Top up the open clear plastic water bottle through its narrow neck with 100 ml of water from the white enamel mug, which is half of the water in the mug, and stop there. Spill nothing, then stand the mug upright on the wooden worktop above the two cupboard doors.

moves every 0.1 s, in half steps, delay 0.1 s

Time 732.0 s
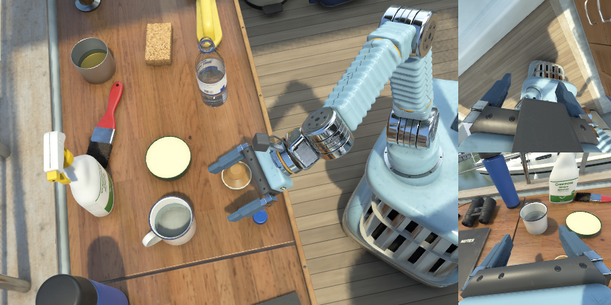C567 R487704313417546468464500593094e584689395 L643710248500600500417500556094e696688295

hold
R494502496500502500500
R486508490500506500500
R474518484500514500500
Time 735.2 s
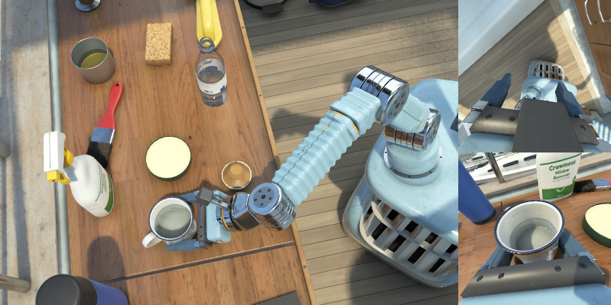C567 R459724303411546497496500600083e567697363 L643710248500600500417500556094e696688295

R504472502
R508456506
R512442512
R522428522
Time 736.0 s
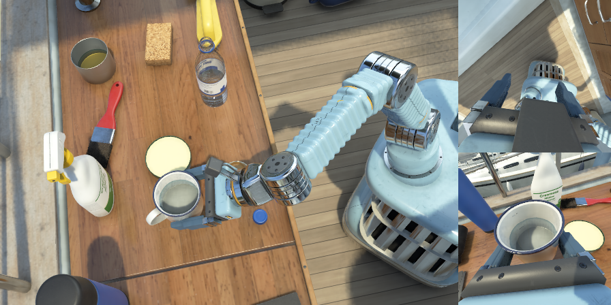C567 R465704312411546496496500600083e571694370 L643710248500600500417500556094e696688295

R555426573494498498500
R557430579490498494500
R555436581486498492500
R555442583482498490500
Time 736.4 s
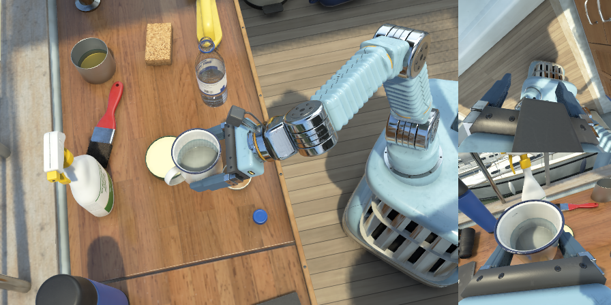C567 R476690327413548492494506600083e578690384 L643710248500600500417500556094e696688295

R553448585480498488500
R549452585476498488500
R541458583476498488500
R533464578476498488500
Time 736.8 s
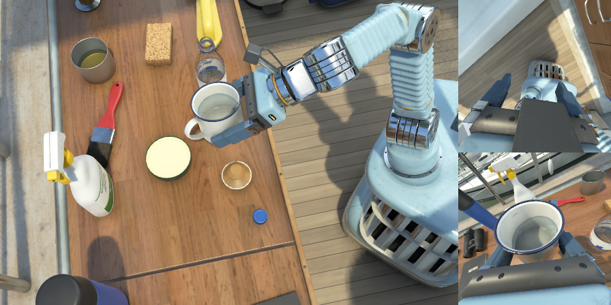C567 R486680343417553483494521598083e585689398 L643710248500600500417500556094e696688295

R525470572478500488500
R513478562482500490500
R505484552484500492500
R499488538488500494500
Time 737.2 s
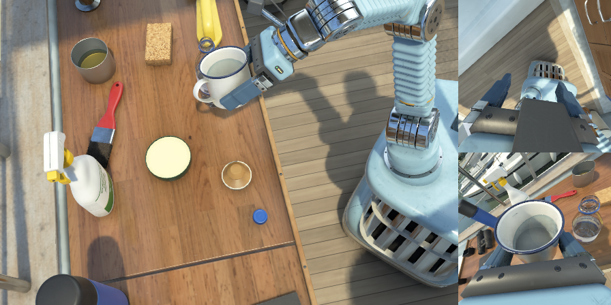C567 R490676357422557475495535594083e589690406 L643710248500600500417500556094e696688295

R498492524492500496500
R496494514
hold
hold
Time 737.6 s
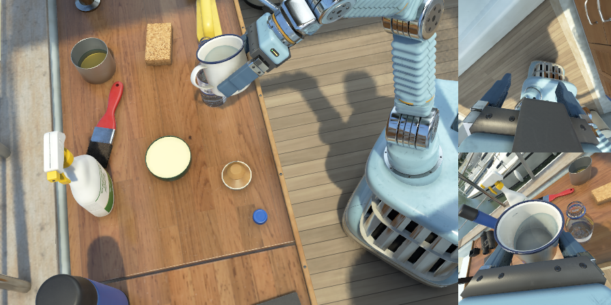C567 R489675362423558472496540592083e589691408 L643710248500600500417500556094e696688295

hold
hold
hold
hold
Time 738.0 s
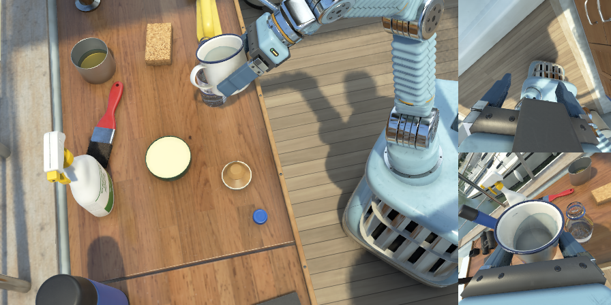C567 R489675362423558472496539592083e589691408 L643710248500600500417500556094e696688295

hold
hold
hold
hold
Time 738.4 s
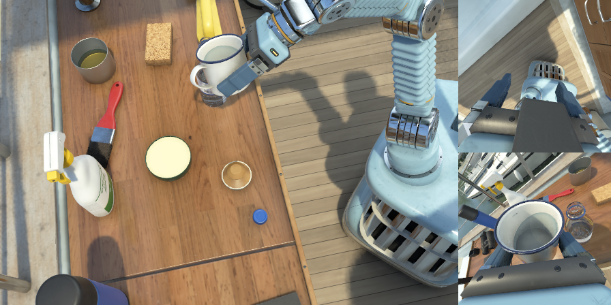C567 R489675362423558472496539592083e589691408 L643710248500600500417500556094e696688295

hold
hold
hold
hold
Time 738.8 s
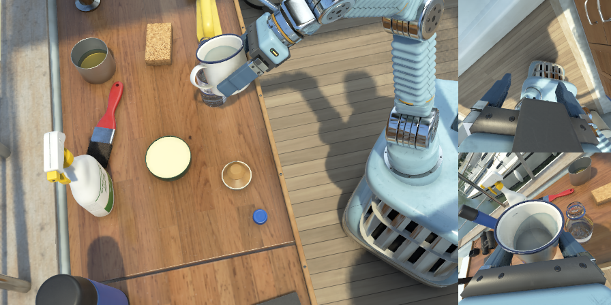C567 R489675362423558472496539592083e589691408 L643710248500600500417500556094e696688295

hold
hold
R502496504498500500500
hold
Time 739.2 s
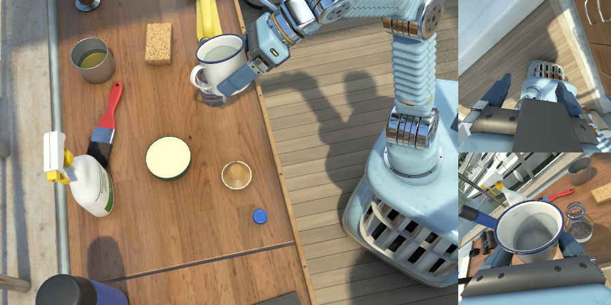C567 R489675362423558472496540592083e589691408 L643710248500600500417500556094e696688295

R500498506496500498500
R500498506494500498500
R498500510492500496500
R498500512490500496500
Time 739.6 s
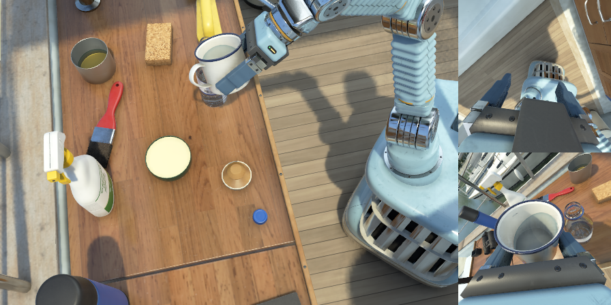C567 R488676363424558470497543590083e589691408 L643710248500600500417500556094e696688295

R498500510488500494500
R498500510486500494500
R498498508486500492500
R500494508486500492500
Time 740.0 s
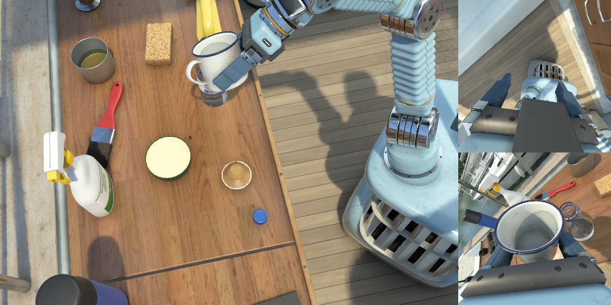C567 R487677365427559465499550586083e589691409 L643710248500600500417500556094e696688295

R502492506488500492500
R502490504488500494500
R502490500488500494500
R504490500488500494500
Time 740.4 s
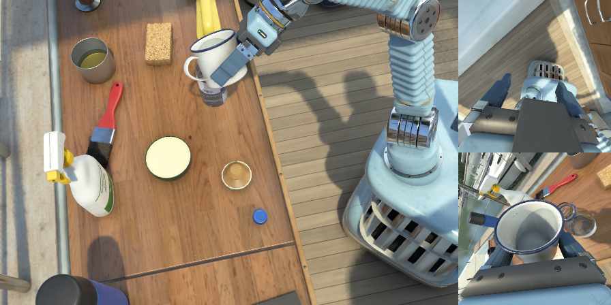C567 R487676366430559460502558582083e587692408 L643710248500600500417500556094e696688295

R506490498488500494500
R506490498488500494500
R504490496488500496500
R504492496490500496500
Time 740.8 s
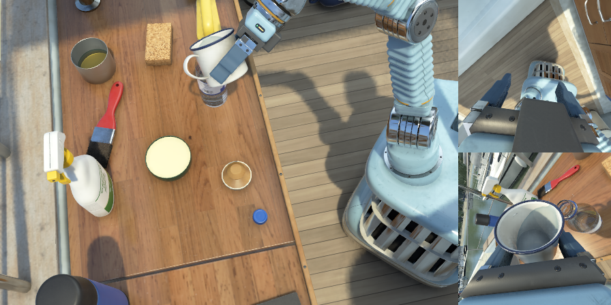C567 R487676365433559455505564576083e586692407 L643710248500600500417500556094e696688295

R506492496492500496500
R506492496494500496500
hold
R504494500496500500500
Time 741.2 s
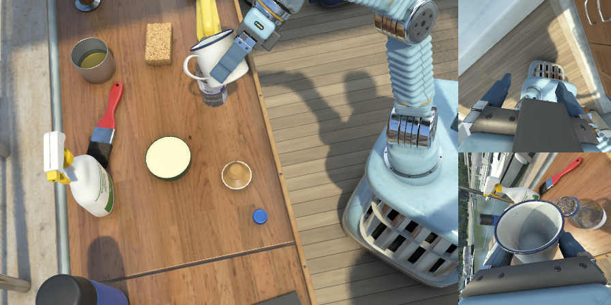C567 R487675364435559452507568573083e585692407 L643710248500600500417500556094e696688295

R504494500496500500500
R504492500496500498500
hold
R502492500496500498500
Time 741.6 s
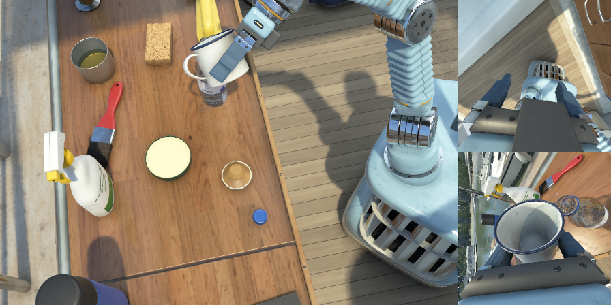C567 R487675364436558450508570571083e585692407 L643710248500600500417500556094e696688295

hold
R504492502496500500500
R504494502496500500500
R504492502496500498500
